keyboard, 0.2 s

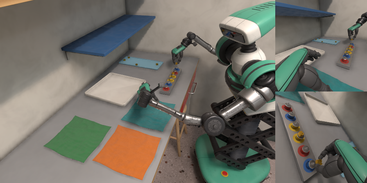R 270 674 1375, -2 100 0, -97 -2 -25, 6, tips 16 32 124, 16 61 125, 7 45 62, -10 43 56, -22 42 51. L 56 644 929, 42 74 52, 42 35 -84, 96, tips 15 12 123, 21 -106 124, 4 -106 125, -12 -107 122, -28 -104 102. Base. Camera 760, -3 56 83, 100 5 0

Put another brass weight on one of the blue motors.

R> d3 f3 s3 x6
